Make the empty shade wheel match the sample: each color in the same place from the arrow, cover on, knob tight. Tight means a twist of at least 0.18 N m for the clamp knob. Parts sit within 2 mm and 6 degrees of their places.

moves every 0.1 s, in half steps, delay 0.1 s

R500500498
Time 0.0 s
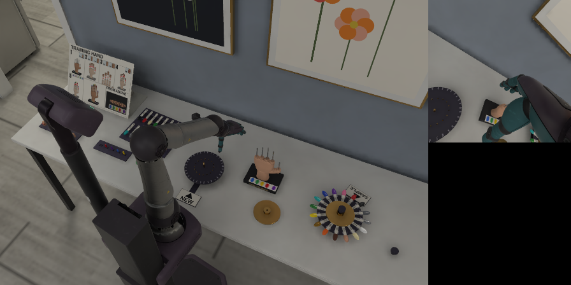C551 R501803500500600500556500583096t515488623i521606624m504606625r487607622l472604602e446702415

Rm500498500
Ri498500500m500481499r500489501l500498501
R500498498i496500500m500456485r500458494l502476507
Ri495500500m502445462r502437467l506446496
Rm502460457r503450448l507439468
Ri498500500m502483469l505462455
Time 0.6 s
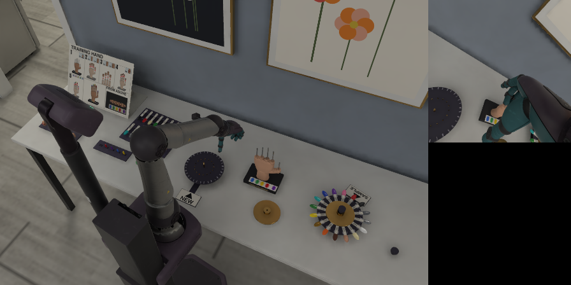C551 R501803500500600500556500583076t515488623i517605624m505552599r488550602l476562605e446702415

Rl501489465
Rm500499494l500500486
Rm500500496r500501495l501500495
R500496498l501501497
R500484498l500501497e500484500
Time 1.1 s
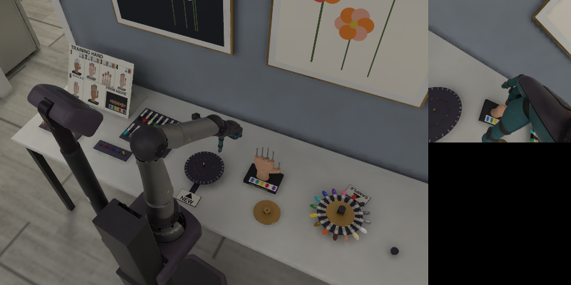C551 R501803500500600500556500583072t515488623i515605624m506544575r490540568l479538562e446702415

R500466498r500500499l500501499e500466500
R500448498e498450498
R500434498e497446494
R500436498e497446494
R500440498e498446496
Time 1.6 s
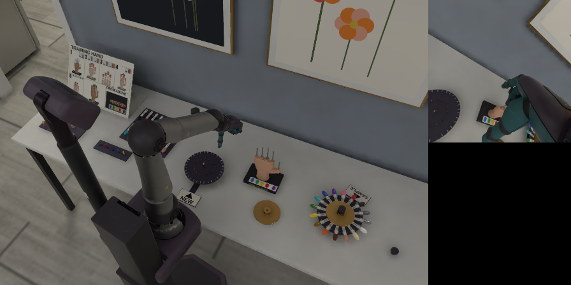C551 R501794500500600500556500583072t515488623i515605624m506544575r490540566l479539560e446695415

R500444496e498446500
R500444498e500446500
R498446498e500446500
R500448498e502446500
R500450498e502446502
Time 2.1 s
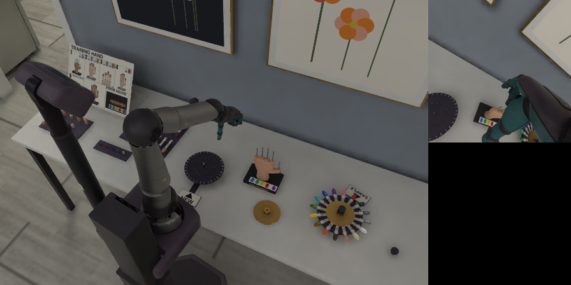C551 R501782500500600500556500583072t515488623i515606624m506544575r490540566l479539560e446684414

R500458498e503446506
R500472498e503460508
hold
hold
hold
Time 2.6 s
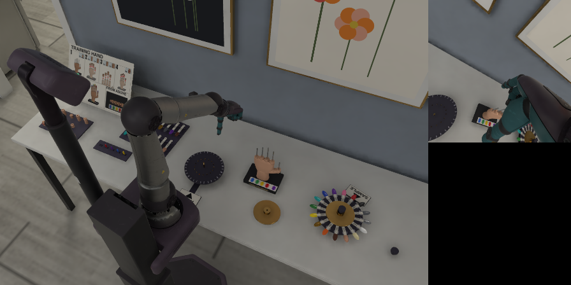C551 R501776500500600500556500583072t515488623i515606624m506544575r490540566l479539560e446675415

hold
B500504500
B501512500
B503524500
B505535500
B506546499
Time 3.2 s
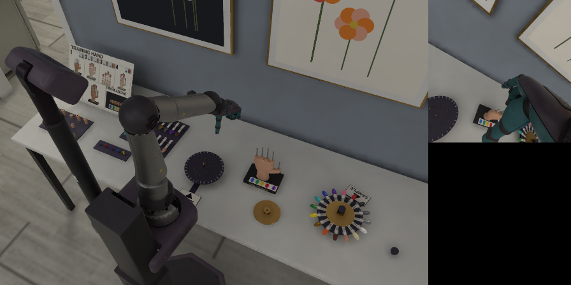C551 R498776502500600500556500583072t515488623i515606624m506544575r490540566l479539560e443675418

B506554499
B507561499
B508565500
B508568500
B508569500
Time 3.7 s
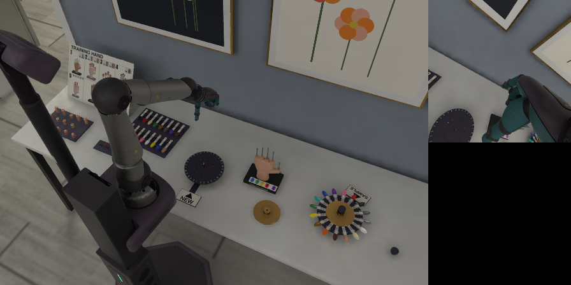C551 R477776521500600500556500583072t515488623i515606624m506544575r490540566l479539560e421675437

B508568499
B508565499
B507559500
B506552500
B505543500
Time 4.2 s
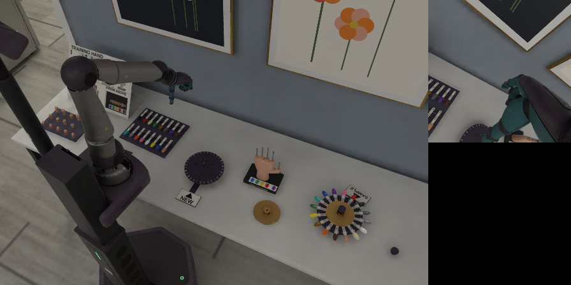C551 R450776545500600500557500582072t515488623i515606624m506544575r490540566l479539560e396675460

B504533499
B502522500
B501510500
hold
hold
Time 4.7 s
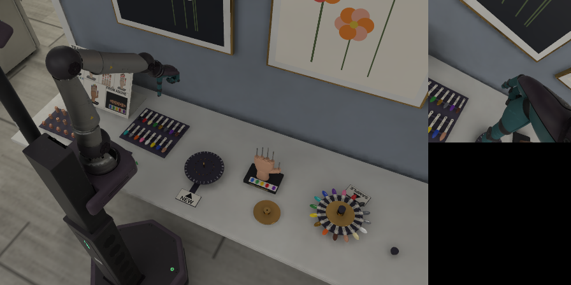C551 R439776555500600500557500582072t515488623i515606624m506544575r490540566l479539560e384675470

hold
hold
hold
hold
hold
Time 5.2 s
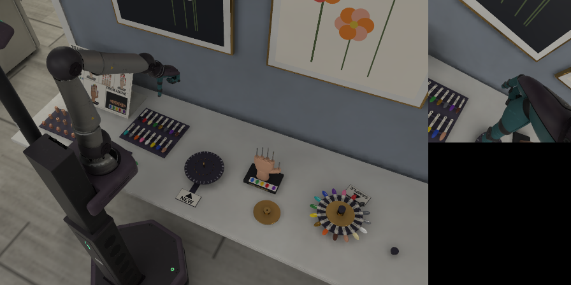C551 R439776554500600500557500582072t515488623i515606624m506544575r490540566l479539560e384675469

R490500503500508500500t500503501i500497501
R477500511500516500500t500512501i500489501
R459500519500526500500i500489501
R451500526500534500500t500511500i500487497
R446500530500538500500t500509495i500487488
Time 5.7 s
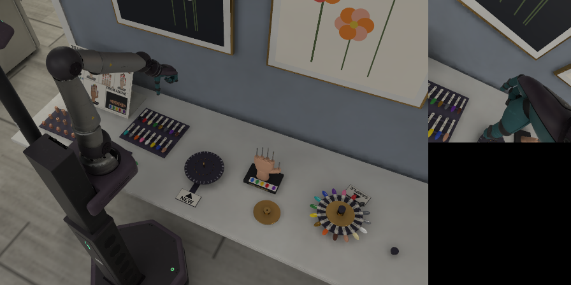C551 R436776556500600500562500578057t515498625i515595625m506544575r490540566l479539560e384675469

R437502537500548500500t500511489i500486483
R424504545500558500500t501512483i501490486
R409506554502568498500t501510487i501490494
R398506560502574498500t501512493i501490499
R390510563502580498500t500510497i501488500
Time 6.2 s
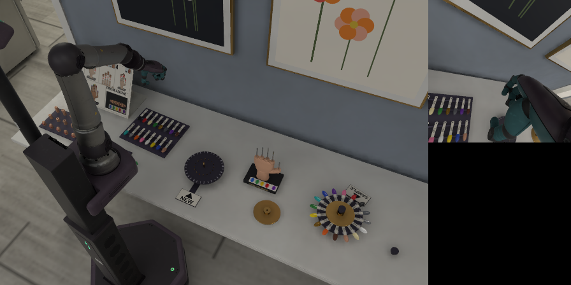C551 R422777564499600499585501552029t517515609i516575608m506544575r490540566l479539560e384675476

R386514565500582498500t501511499i501495500
R384518565500582500500i501495500
R384522563500582500500t501505500i501496500
R386526563500582500500t500502500i500498499
R386530561500582500500t500504497i501491496m500500498r500500498l500500498
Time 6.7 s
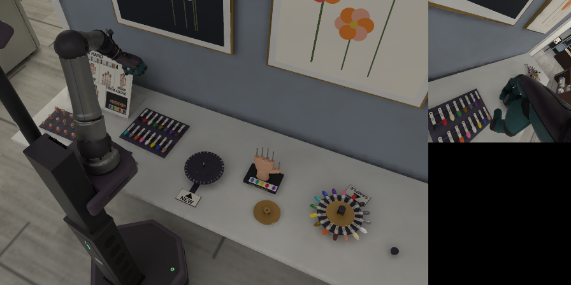C551 R399780579500600500600500497010t518529607i518564608m506544575r490540566l479539560e379682501

R388534561500580500500t500502500i500499500m500500499r500499500l500500499
R388540561500580502500t501503498i501495498r500500499
R390550559500578502500t500500501i499503502m500500501r500500501l500500501
R394562558500576502500
R403576553500570502500
